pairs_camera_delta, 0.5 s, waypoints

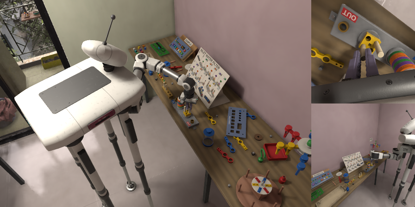R 237 32 1683, 11 70 71, -92 -21 34, 11. Base. Camera 1334, -10 -71 -70

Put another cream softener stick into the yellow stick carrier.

position x=+0 y=+1 z=+1 rotation rx=-0.1 ry=+0.0 rz=+0.1 grip=+15 | base forward=+0 left=+0 turn_left=+0.0
